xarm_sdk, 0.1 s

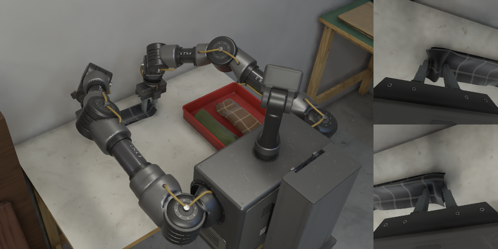R 682 -83 15, 9 7 -99, -7 -99 -8, 32. L 695 146 15, 9 -9 -99, -6 -99 8, 36. Base. Camera -423 699 1212, 54 -48 -69, -64 -77 3
right.set_servo_cartesian([681.7, -83.2, 14.8, -175.4, -4.9, -4.1])
right.set_gripper_position(248)
left.set_servo_cartesian([695.2, 146.4, 15.1, 175.2, -5.2, -2.9])
left.set_gripper_position(280)
base.move(0.0, 0.0, 0.0)

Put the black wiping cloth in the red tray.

right.set_servo_cartesian([682.8, -79.5, 12.5, -173.8, -5.0, -4.3])
right.set_gripper_position(217)
left.set_servo_cartesian([695.8, 143.2, 12.9, 173.6, -5.0, -2.7])
left.set_gripper_position(249)
